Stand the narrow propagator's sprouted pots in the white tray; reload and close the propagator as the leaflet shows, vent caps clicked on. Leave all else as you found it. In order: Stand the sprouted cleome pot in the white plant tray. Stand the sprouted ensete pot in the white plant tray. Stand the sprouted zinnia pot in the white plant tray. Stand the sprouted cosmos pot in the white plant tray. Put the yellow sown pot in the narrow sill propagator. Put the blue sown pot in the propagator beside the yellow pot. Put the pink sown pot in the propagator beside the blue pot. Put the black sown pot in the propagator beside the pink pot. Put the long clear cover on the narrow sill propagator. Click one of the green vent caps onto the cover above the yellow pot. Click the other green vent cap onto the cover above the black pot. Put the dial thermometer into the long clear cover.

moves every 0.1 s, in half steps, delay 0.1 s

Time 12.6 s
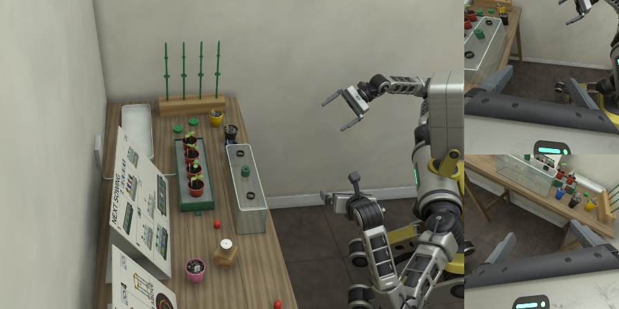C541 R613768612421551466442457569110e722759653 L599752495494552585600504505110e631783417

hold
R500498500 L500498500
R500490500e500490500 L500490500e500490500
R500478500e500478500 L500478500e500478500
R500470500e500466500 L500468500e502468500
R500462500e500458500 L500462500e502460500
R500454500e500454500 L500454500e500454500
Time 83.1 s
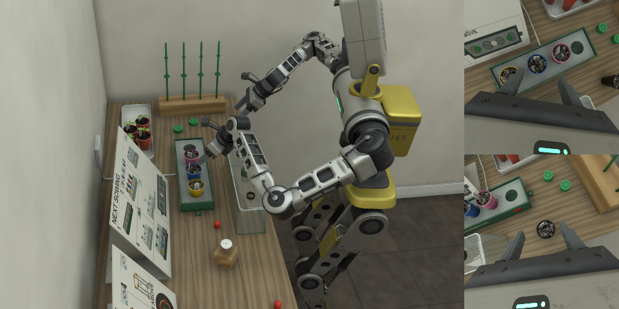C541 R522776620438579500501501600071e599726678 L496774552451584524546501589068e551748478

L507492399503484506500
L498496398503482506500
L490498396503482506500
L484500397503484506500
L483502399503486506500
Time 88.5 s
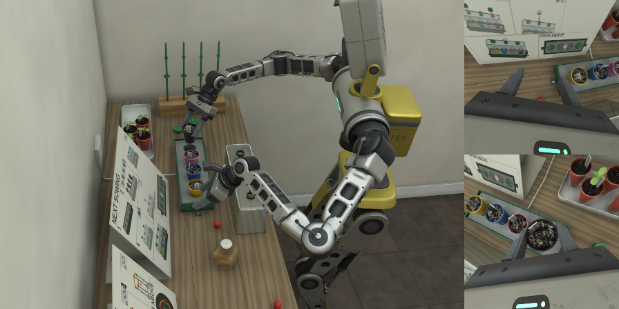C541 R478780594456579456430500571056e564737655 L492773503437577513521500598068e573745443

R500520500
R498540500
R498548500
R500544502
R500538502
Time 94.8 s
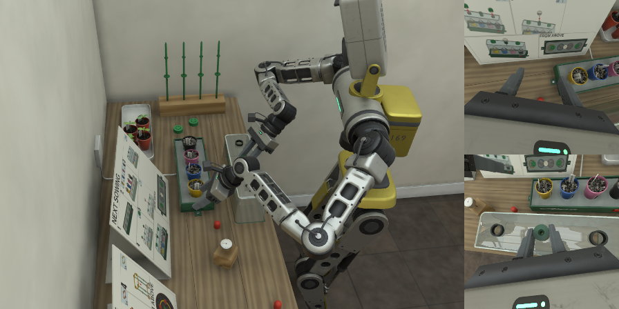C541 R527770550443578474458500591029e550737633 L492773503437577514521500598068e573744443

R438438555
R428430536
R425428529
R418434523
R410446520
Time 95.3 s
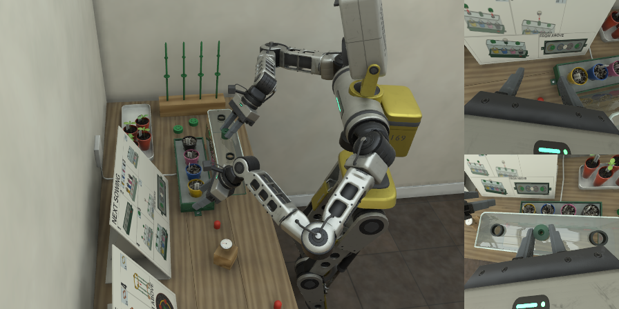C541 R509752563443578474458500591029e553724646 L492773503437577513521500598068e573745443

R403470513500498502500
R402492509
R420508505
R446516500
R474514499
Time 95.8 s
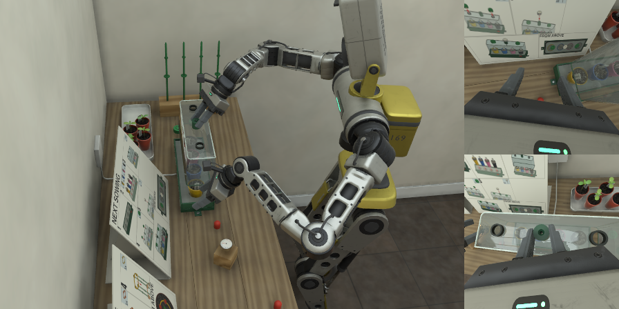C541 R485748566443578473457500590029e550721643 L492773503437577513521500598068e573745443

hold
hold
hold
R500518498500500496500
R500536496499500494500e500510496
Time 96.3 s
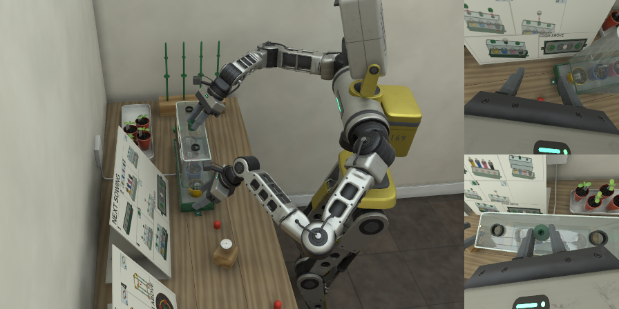C541 R482750566443578473457500591029e549721641 L492773503437577513521500598068e573745443

R500544496499500494500e500510496
R500542498500500496500
R500540498500500496500
R500540498499500494500
R500534498
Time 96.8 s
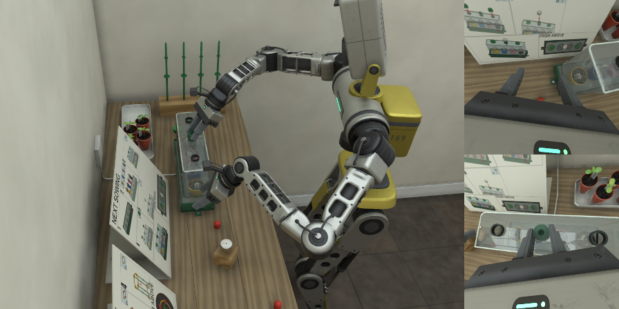C541 R482762565448581473458503590029e549725640 L492773503437577513521500598068e573745443

R500524500
R496512502
R491504505
R489500505
R491500507
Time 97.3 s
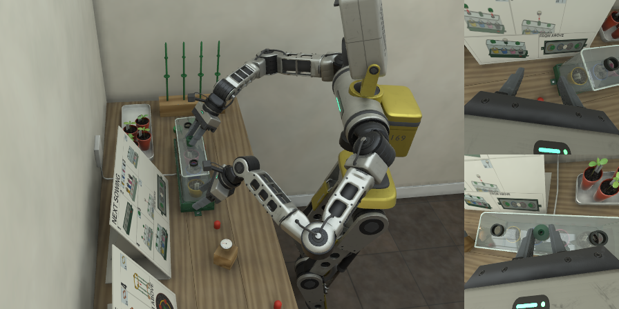C541 R481767565449581473457503590029e550728640 L492773503437577513521500598068e573745443

R497500506500500504500
R500502502501500508500
R504504500501500508500
R504506500501500508500
R506508499501500508500
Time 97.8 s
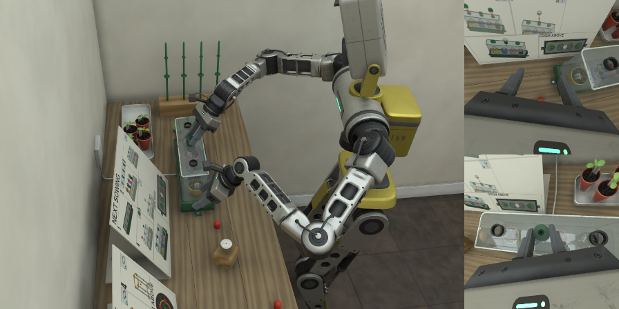C541 R481767566446580473458502591029e550728640 L492773503437577513521500598068e573745443

R508506497501500506500
R508504497
R507502495
R506502497
R504502498
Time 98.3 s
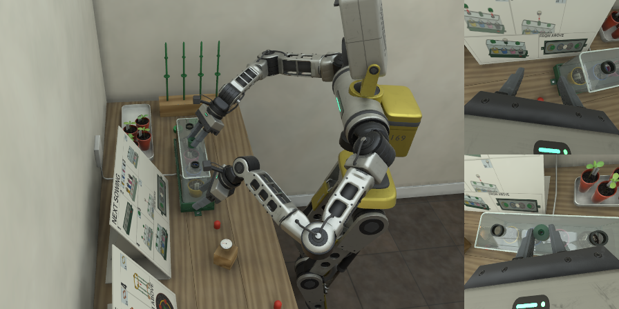C541 R482768565443578474458500591029e551730642 L492773503437577513521500598068e573745443

hold
hold
R504502498500498498526
hold
R502502498502500498500
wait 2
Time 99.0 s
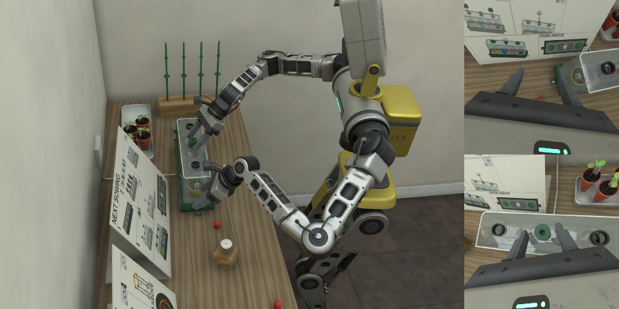C541 R483769565443578474458500591055e551730641 L492773503437577513521500598068e573745443

hold
R504472502
R509444509
R508440533500506500500
R505454562500512500500
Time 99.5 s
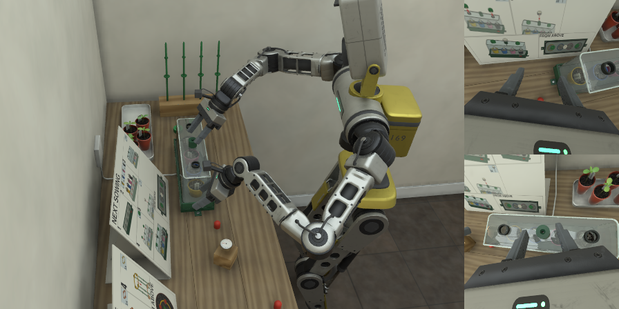C541 R484761567443578474458500591055e551727642 L492773503437577513521500598068e573745443

R500480587498516502500
R495502601498520502503
R494514607500522502500e545496555
R494514607500522502500e546494551
R496516605500522502500e548498547
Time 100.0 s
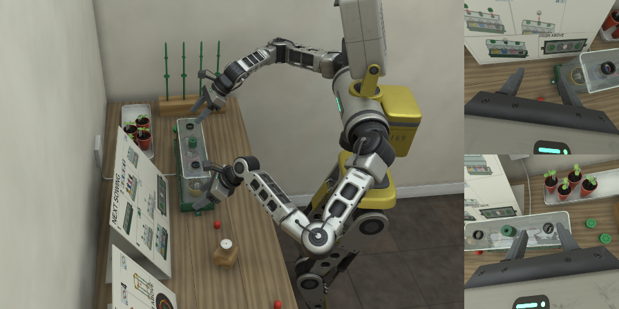C541 R484758593438577484475500597058e560724656 L492773503437577514521500598068e573745443

R496522605500522502500e547502541
R498532603500524502500e546504537
R499538601500524502500e544504531
R501546599500524502500e539504526
R503552594500522502503
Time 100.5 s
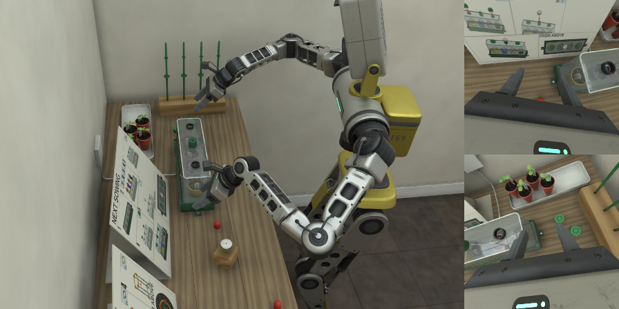C541 R483767621435576498497500600058e573725668 L492773503437577514521500598068e573745443

R504560586500522502500
R505564578500522502500
R507554560500518500500
R504540540500512500500
R502520520
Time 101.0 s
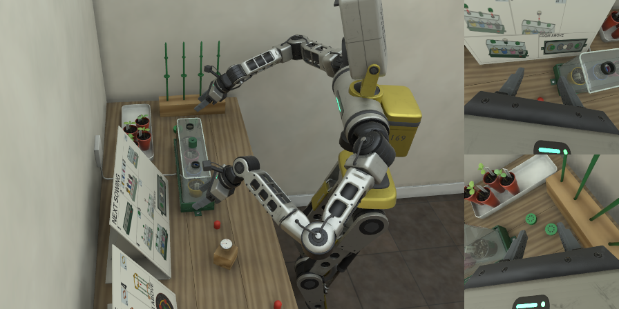C541 R484782642435575511516500599061e582728672 L492773503437577513521500598068e573745443

hold
R500500500
R500500500
R498504500
R489518509
R480534516
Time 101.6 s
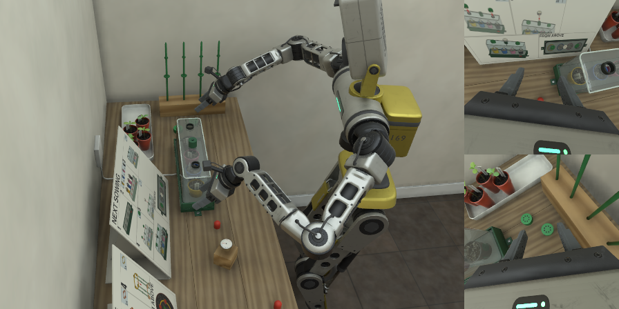C541 R484784644435575512517500598061e582729672 L492773503437577513521500598068e573745443

R479542514
R485544508
R490542503
R492542503
R494542501
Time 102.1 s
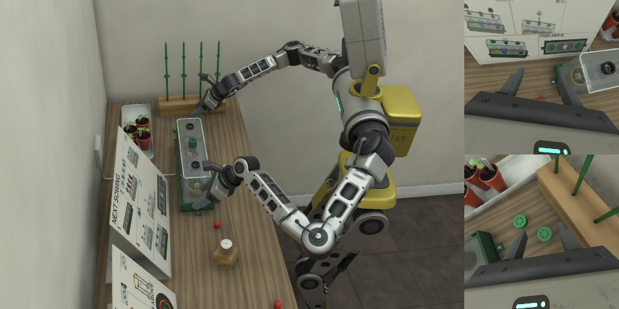C541 R480795647435575512517500598061e579733669 L492773503437577513521500598068e573745443

R494542501
R494538501
R494532503
R498520500
Re496496498
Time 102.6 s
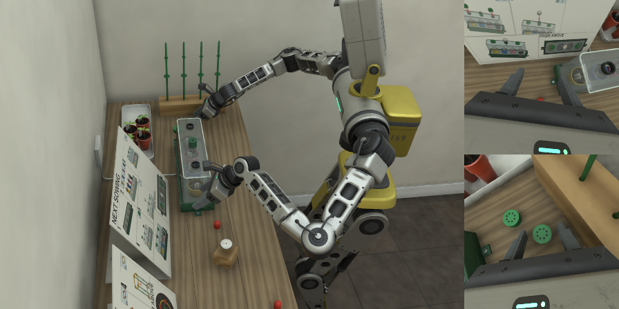C541 R478806647435575512517500598061e577738665 L492773503437577513521500598068e573745443

hold
hold
hold
R500500500500502500460
R500500500500502500460
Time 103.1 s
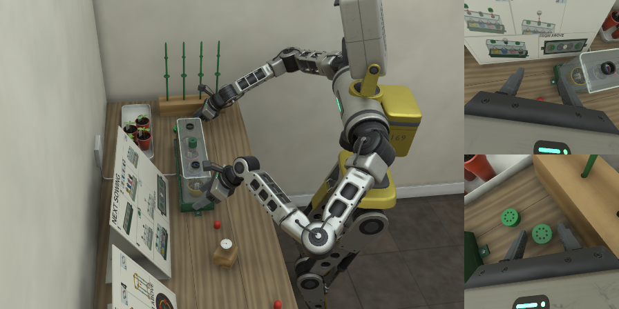C541 R478807647435575512517500598061e576738665 L492773503437577513521500598068e573744443

R500500498500500500460
R500500500500498500490
R500500500500500500490
R500500500500500500490
hold
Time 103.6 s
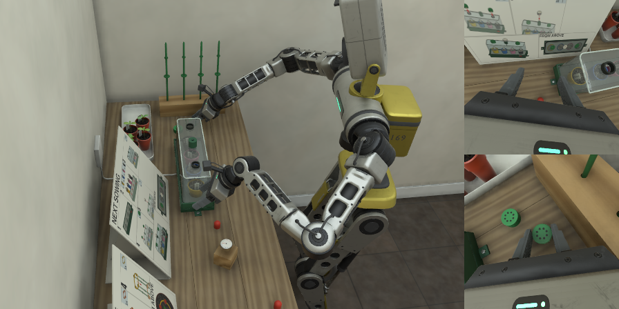C541 R478807647435575512518500598038e576738665 L492773503437577513521500598068e573744443

R500500500
hold
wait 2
R505474493
R514446482500496500500
R530434462500490500500
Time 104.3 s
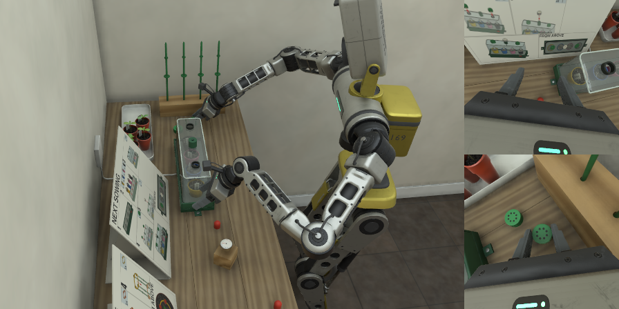C541 R479802646434575511517500599038e577737666 L492773503437577513521500598068e573744443

R544434445500486500500
R551432434500486500500
R550432430500484500500
R548436424500484500500
R543440419500484498500e496480504
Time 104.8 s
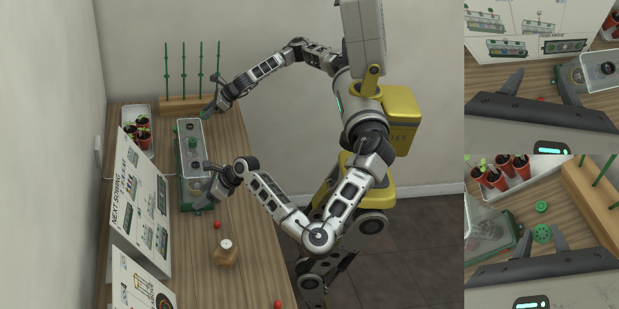C541 R491784629433574503504499600038e583730672 L492773503437577513521500598068e573744443

R534446412500482498500
R525454405498482500500
R519462397498482500500
R514464394500482500500
R508470392500484500500e437506455
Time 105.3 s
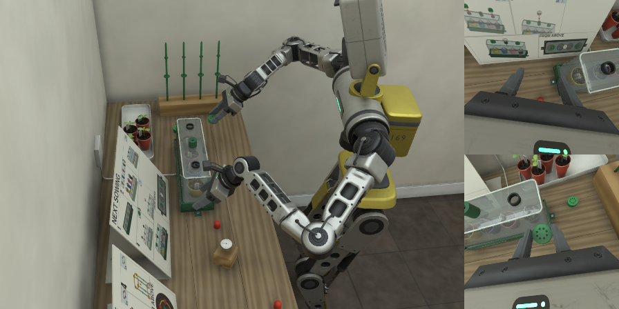C541 R499770603434574491487500599038e577729669 L492773503437577513521500598068e573745443

R504476391500484500500
R500480391500484500500
R498480392500482500500
R498480392500482500500
R498484392500482500500e447498425
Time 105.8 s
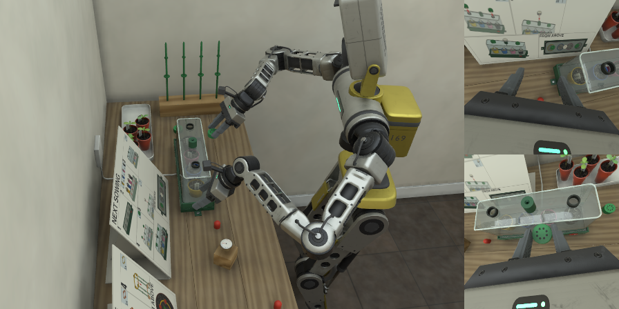C541 R500764573436575481471500596038e560731653 L492773503437577513521500598068e573745443

R494488392498484500500e451494421
R490492396498486500500
R489496417500488500500
R491498443500492500500
R495500470
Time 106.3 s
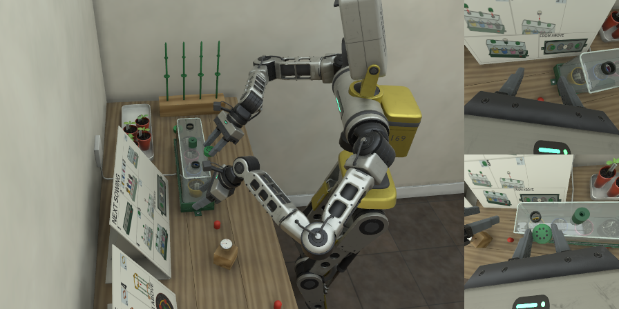C541 R497762547439575473459500591038e547731632 L492773503437577513521500598068e573745443

hold
hold
hold
R481504492
R464506484
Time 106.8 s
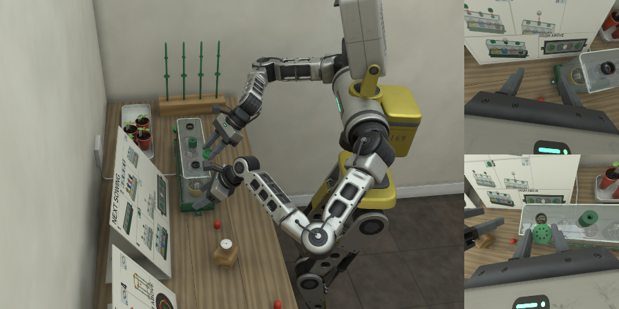C541 R497762544440575472458500591038e546731629 L492772503437577513521500598068e573745443

R458508481
R460510480
R474514487
R489518495
R496520498
